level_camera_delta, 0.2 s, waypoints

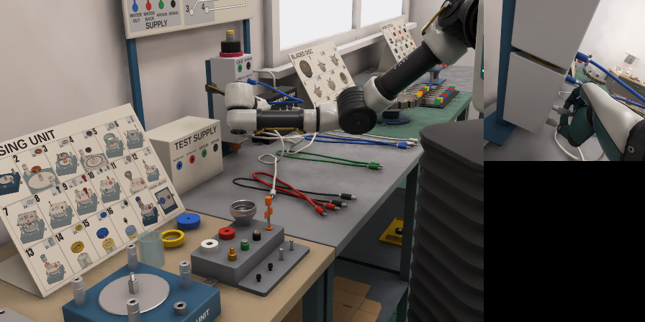R 7 429 1512, -7 88 47, 51 -37 78, 1, tips 17 35 106, 18 58 108, 7 45 62, -10 43 56, -22 41 51. Base. Camera 548, -1 34 94, 100 4 0

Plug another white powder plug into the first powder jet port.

R502498505500500500499t504521486i505479485m500499501r500499500l500500500 B500500500
